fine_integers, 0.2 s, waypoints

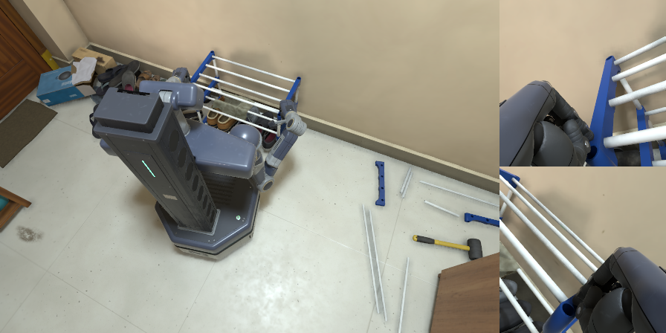R 454 -297 425, 41 22 -89, 85 26 46, 0, tips 21 44 81, 17 49 125, 6 43 75, -10 40 66, -22 38 59. L 586 237 427, 45 -4 -89, -89 -11 -45, 0, tips 21 -44 80, 18 -45 124, 6 -43 75, -10 -40 66, -22 -38 60. Base. Camera -487 -399 1586, 46 15 -88, 21 -98 -5
45382,-29680,42503,16804,23146,6338,0,2098,4418,8052,1697,4908,12479,595,4338,7474,-978,3986,6593,-2182,3832,5940,58558,23671,42653,-20854,18830,-5416,0,2134,-4372,8048,1763,-4531,12360,578,-4319,7471,-986,-3979,6570,-2196,-3837,6009,0,0,0

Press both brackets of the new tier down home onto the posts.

45707,-29665,42184,16935,23296,6203,0,2156,4440,8043,1605,5090,12474,593,4338,7466,-978,3955,6655,-2213,3846,5986,58684,23609,42389,-20883,18894,-5317,0,2194,-4448,8075,1655,-4821,12377,582,-4321,7501,-984,-3980,6561,-2192,-3837,6001,-1,4,-1
